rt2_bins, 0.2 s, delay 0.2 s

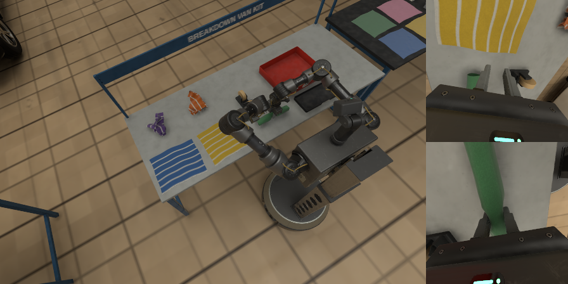R 487 13 55, 0 0 -100, -100 -1 0, 28. L 515 207 145, 37 1 -93, 93 1 37, 28. Base. Camera -134 696 1407, 43 -15 -89, -48 -87 -9

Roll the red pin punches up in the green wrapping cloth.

0 116 128 134 128 128 128 214 128 128 128 128 128 128 190 128 128 128
